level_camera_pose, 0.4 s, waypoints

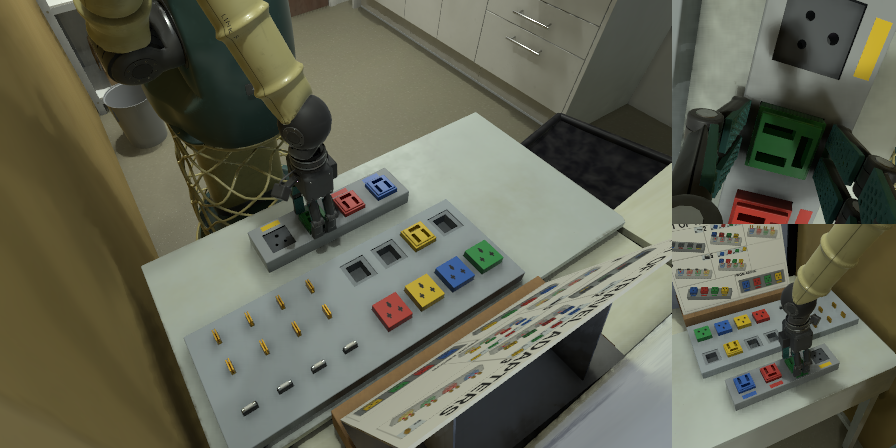R -69 651 555, -1 100 0, -52 -1 86, 64. Camera 705, -3 77 63, 100 4 0
R483663389499600500448499586064

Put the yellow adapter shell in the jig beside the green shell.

R489657387499600500448500586064
